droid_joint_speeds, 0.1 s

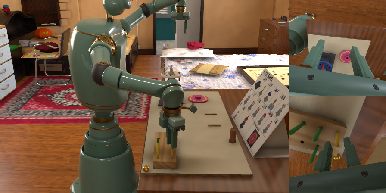R joints 59 83 -57 69 118 -100 -14, 397 -653 118, 0 0 -100, 49 -87 0, 25. L joints 131 59 -100 96 160 -135 -8, 462 344 375, 1 0 -100, 99 -12 1, 52. Torso joints 312. Base. Camera 382 -1775 730, -7 93 -35, 100 6 -3

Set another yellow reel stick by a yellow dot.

[0.00, -0.02, 0.00, -0.01, -0.01, 0.01, 0.00, 0.78, 0.00, -0.01, 0.00, 0.00, 0.00, 0.00, 0.00, 0.53, 0.000, 0.000, 0.000, 0.00]
